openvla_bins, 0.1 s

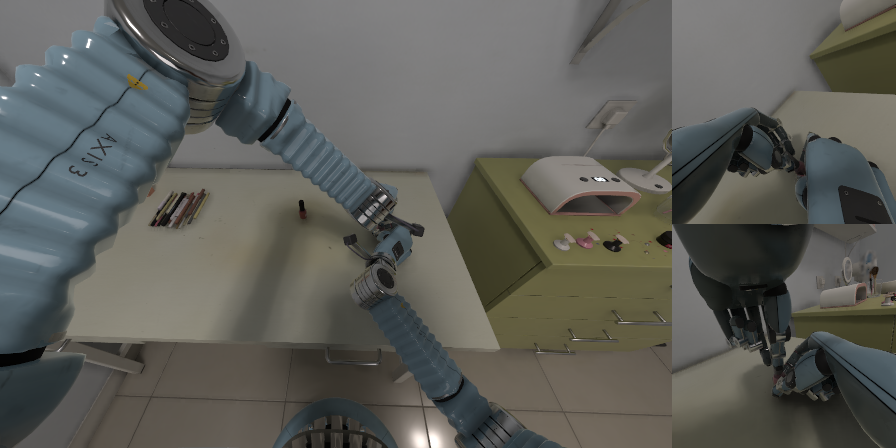R 130 19 640, -37 -7 93, 83 -46 30, 0, tips 18 73 128, 16 108 128, 6 64 80, -10 64 58, -22 63 51. L 127 -17 613, -1 67 74, -35 69 -63, 6, tips 17 -74 126, 26 -98 127, 7 -96 127, -9 -62 62, -21 -61 54. Camera 510, 0 -67 -74

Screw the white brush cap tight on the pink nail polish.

128 128 128 128 128 128 1 128 128 128 128 128 128 128 128 128 128 128 128 128 128 128 128 128 128 127 152 154 0 128 128 128 128 129 128 128 130 128 128 128 128 128 127 127
